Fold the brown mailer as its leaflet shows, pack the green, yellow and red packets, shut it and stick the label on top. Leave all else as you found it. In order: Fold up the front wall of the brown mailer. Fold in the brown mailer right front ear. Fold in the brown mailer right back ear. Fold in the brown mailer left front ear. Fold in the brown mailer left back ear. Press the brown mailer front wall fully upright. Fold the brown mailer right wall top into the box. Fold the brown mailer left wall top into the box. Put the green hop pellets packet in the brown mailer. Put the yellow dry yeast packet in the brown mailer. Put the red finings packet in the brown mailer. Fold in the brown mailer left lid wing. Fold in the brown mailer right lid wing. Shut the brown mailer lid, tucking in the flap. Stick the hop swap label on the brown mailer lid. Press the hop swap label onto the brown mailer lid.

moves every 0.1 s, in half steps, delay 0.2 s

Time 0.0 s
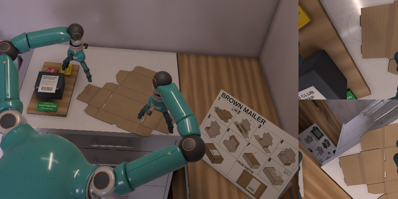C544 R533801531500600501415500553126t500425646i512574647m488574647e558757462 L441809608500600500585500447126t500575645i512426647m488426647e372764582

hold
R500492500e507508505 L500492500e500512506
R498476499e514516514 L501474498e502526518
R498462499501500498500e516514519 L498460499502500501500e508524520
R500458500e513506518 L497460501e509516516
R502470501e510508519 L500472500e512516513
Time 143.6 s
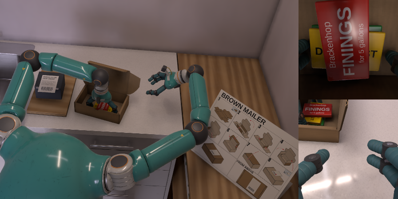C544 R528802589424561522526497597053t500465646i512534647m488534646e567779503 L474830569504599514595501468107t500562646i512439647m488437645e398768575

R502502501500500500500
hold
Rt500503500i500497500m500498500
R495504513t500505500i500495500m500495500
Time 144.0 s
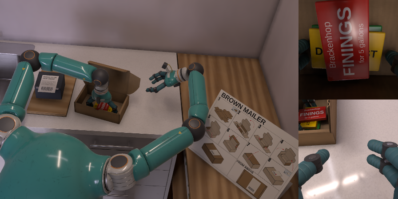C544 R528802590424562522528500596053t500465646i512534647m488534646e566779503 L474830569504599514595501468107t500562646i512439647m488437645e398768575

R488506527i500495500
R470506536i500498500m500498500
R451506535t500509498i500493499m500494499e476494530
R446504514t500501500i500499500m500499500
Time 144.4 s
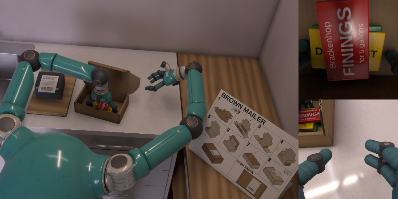C544 R524802594424562522528500596044t500469646i512530647m488530646e563780508 L474830569504599514595501468107t500562646i512439647m488437645e398768575

R452502484500500500500
R464502459
R467502445t500497500
R458502452
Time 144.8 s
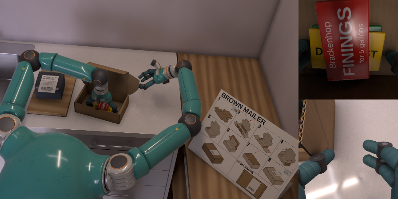C544 R514803592425562522528500596040t500472645i512529647m488529646e565779505 L474830569504599514595501468107t500562646i512439647m488437645e398768575

R446500467
R438504494t500495501e496494505
R437506521e480498531
R447510544t500494502e467500549
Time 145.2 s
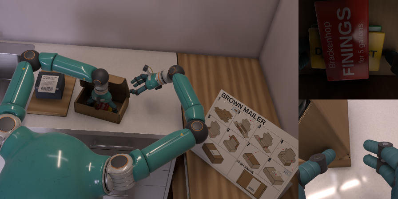C544 R504803584425562522528500596039t500473644i512529647m488529646e568778500 L474830569504599514595501468107t500561646i512439647m488436645e398768575

R463512559t500496501
R480510559
R495510547t500501500
R504496500
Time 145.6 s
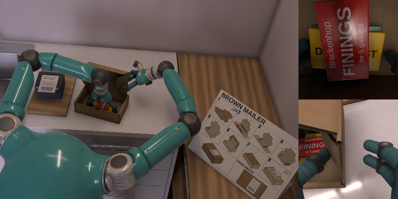C544 R495805594424562521527500596046t500465646i512529647m488529646e561779511 L474830569504599514595501468107t500562646i512439647m488437645e398768575

R508486443t500504500
R534482421t500504500
R560486431t500504499e549488426
R571480464489500507500e525488460
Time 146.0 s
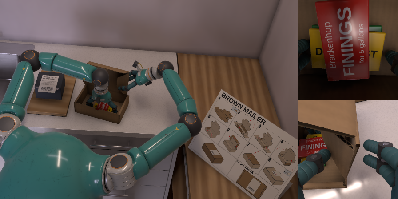C544 R498802586425562522528499596044t500468646i512529647m488529646e566778504 L474830569504599514595501468107t500562646i512439647m488437645e398768575

R567464497476500512500
R546454519468502516500e473502543
R521454529463502520500t500499500e459514564
R509456533458502521500e445518573
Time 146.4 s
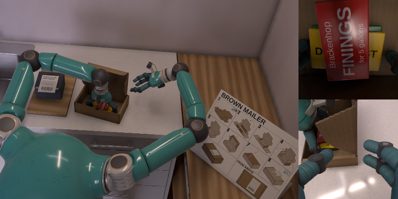C544 R511795583420558514528516595041t500471645i512529647m488529646e567776502 L474830569504599514595501468107t500562646i512439647m488437645e398768575

R506458534458504521500e435514576
R504466529465504519500
R504474523473502516500
R505478521476502512500
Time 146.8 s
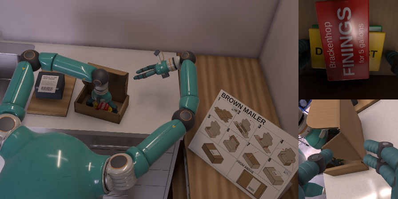C544 R512785589411546499525549584042t500470645i512529647m488529646e554779517 L474830569504599514595501468107t500562646i512439647m488437645e398768575

R504480518479502511500
R502490511487502506500
hold
R504500501500500500500
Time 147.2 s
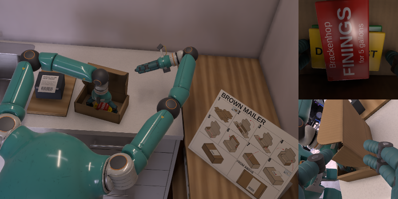C544 R512781592408540495522560577042t500470645i512529647m488529646e541776527 L474830569504599514595501468107t500562646i512439647m488437645e398768575

hold
R501502503
hold
hold
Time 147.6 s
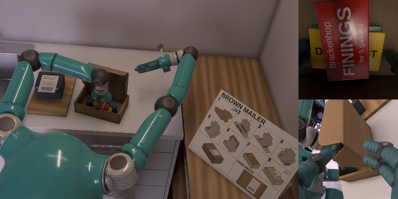C544 R513781592409540495522560577042t500470645i512529647m488529646e540775527 L474830569504599514595501468107t500562646i512439647m488437645e398768575

hold
R503504503
hold
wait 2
Rt500493500i500507500m500507500 L490480492509496499500m500502502
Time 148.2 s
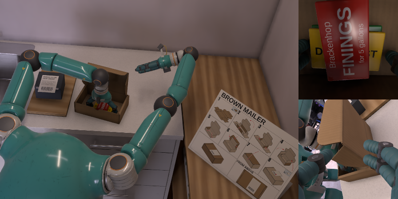C544 R513781592408540495522560577042t500470645i512529647m488529646e540775527 L474830569504599514595501468107t500562646i512439647m488437645e398768575

L482438485517492494500t500501500i500499500
L479404477526492488500t500502500m500500501
L467408468526490488500i500499500m500499500
L443424470509482488500i500499500
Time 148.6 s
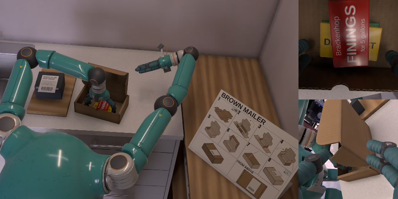C544 R513781592408540495522560577054t500464645i512535647m488535646e540775527 L471819566508597525596500473107t500562646i512438647m488438647e395760573

L420444481487474489500e406474482
L408456496475470486500e388490480
L404458505471468487500
L409464528471468487500
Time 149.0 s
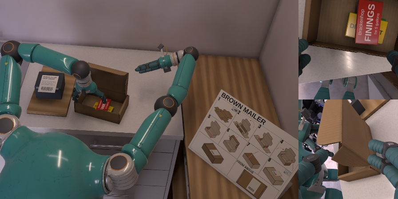C544 R513782592408540495522560577055t500463645i512536647m488536646e540776527 L456805562512596524599490491109t500564646i512438647m488438647e376754568

L413478551471470487500
L416480565471470487500
L420482571471468487500
L442486581471466487500
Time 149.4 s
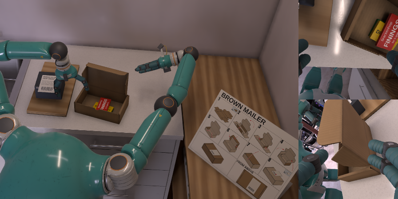C544 R513781592408540495522560577056t500463645i512536647m488536646e540775527 L435798573520598504596479521109t500564646i512438647m488438647e352759562

L470494591469466486500e490512498
L504502598469466486500
L530506598473468488500
L543510597474470488500
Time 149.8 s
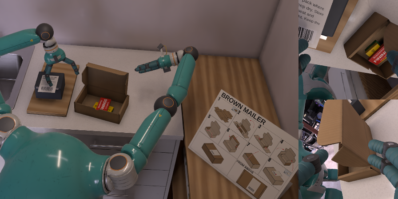C544 R513781592409540495522560577056t500463645i512536647m488536646e540776527 L430796590531595489586478546109t500564646i512438647m488438647e349763561

R496500500 L544510595475468486500
R472498507 L544512593473468486500
R448494513 L548518588473468486500
R439492516 L558538568471466485500
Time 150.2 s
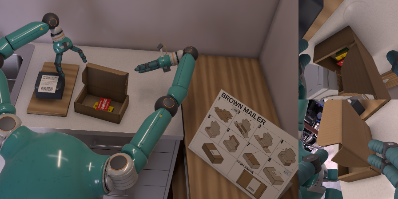C544 R511781593409540495522560577056t500463645i512536647m488536646e541776527 L440798610543587478570482569109t500564646i512438647m488438647e364767571

R437490515 L567556544471466485500
R436490517 L571568522473468486500
R436490517 L573572506476470489500
R439492516 L576566490482478491500
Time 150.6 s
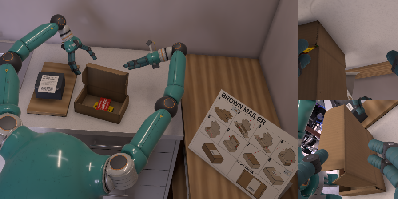C544 R495779596409540495522560577056t500463645i512536647m488536646e539777528 L456810621560575472547495588109t500564646i512438647m488438647e378776576

R444494513 L581558477489486494500e516526504
R453494510 L577550471
R465494508 L566540471
R479496505 L541524481
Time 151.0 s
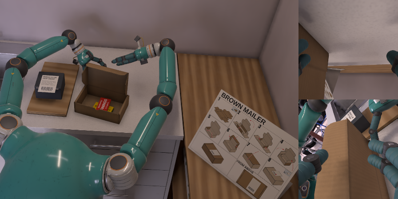C544 R485778599409540495522560577056t500463645i512536647m488536646e534776530 L471821617564571472539500592109t500564646i512438647m488438647e382783578

L513506494501498498500
hold
L498500499500500500500
L500500500
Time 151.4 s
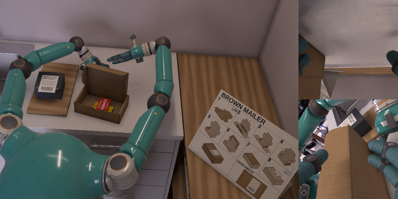C544 R482777599409540495522560577056t500463645i512536647m488536646e533776531 L476824614565571473539500592109t500564646i512438647m488438647e384784578

hold
R500500500
R498500499
hold
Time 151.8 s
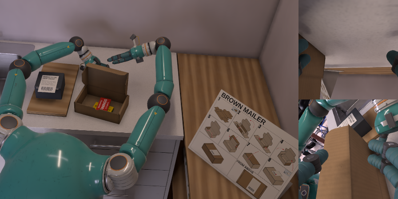C544 R482777599408540495522560577056t500463645i512536647m488536646e533776531 L476824614565571473539500592109t500564646i512438647m488438647e384784578

hold
hold
R497510486t500508500i500495500m500495500e529524491 L508500490
R495520475t500510500e548540486 L517500483
R496528477497500501500t500505500i500495500 L520500482
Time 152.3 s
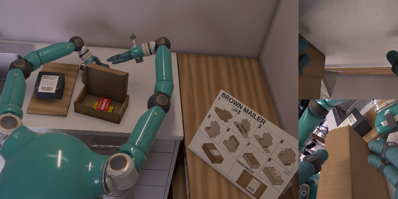C544 R481777599409540495522560577055t500463645i512536647m488536646e535778530 L477824614565571473539500592109t500564646i512438647m488438647e384784578

R496532483t500504500i500495500m500495500 L517500483
R495536490497500501500i500495500m500495500 L508500490
R497538490497500501500
R497538490496500500500t500505499i500496499m500497499
